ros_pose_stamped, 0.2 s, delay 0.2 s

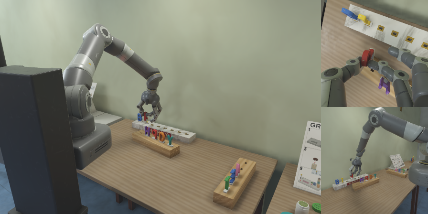R 737 59 151, 21 27 -94, 14 -96 -24, 6, tips 0 -35 177, 30 39 178, 0 -6 168, -30 38 178. Camera -528 -602 680, 86 39 -32, 41 -91 -2
pose: {position: {x: 0.7368, y: 0.0585, z: 0.1507}, orientation: {x: -0.984, y: -0.057, z: -0.113, w: 0.129}}
gripper: {position: 0.0057}
thumb: {thumb_x: 0.0000, thumb_y: -0.0351, thumb_z: 0.1768}
index: {index_x: 0.0303, index_y: 0.0386, index_z: 0.1779}
middle: {middle_x: 0.0000, middle_y: -0.0061, middle_z: 0.1681}
ring: {ring_x: -0.0303, ring_y: 0.0384, ring_z: 0.1779}

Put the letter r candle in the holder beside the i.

pose: {position: {x: 0.7549, y: 0.0652, z: 0.1512}, orientation: {x: -0.968, y: 0.187, z: -0.142, w: 0.095}}
gripper: {position: 0.0000}
thumb: {thumb_x: 0.0000, thumb_y: -0.0286, thumb_z: 0.1733}
index: {index_x: 0.0303, index_y: 0.0393, index_z: 0.1783}
middle: {middle_x: 0.0000, middle_y: -0.0162, middle_z: 0.1612}
ring: {ring_x: -0.0303, ring_y: 0.0388, ring_z: 0.1783}
